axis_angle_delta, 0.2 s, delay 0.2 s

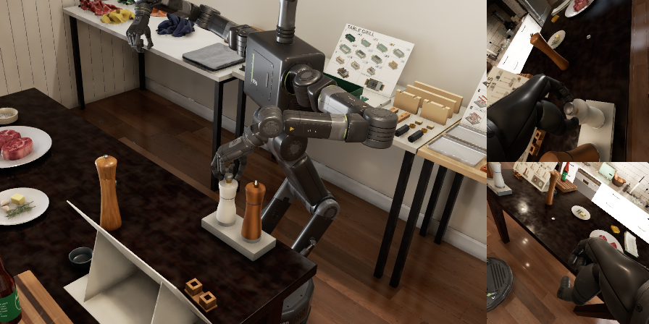R 371 -400 302, -16 19 -97, 76 64 0, 15, tips 17 26 107, 18 68 107, 6 44 74, -10 40 66, -21 39 60. L 356 378 200, -1 0 -100, -87 50 1, 31, tips 15 -23 125, 24 -69 125, 7 -70 126, -10 -40 66, -21 -39 59. Base. Camera 940 1566 1056, -40 -76 -52, -90 43 7

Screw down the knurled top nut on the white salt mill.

right position: 0.0 0.0 0.0; gripper: 1.5; thumb: 0.0 0.0 0.0; index: 0.0 0.0 0.0; middle: 0.0 0.0 0.0; ring: 0.0 0.0 0.0; little: 0.0 0.0 0.0
left position: 0.0 -0.1 0.0; rotation: -0.01 -0.01 1.00 42.5; gripper: 3.2; thumb: 0.0 0.1 0.0; index: 0.0 0.0 0.0; ring: 0.0 0.0 -0.1; little: 0.1 0.0 0.0
base: 0.0 0.0 0.0
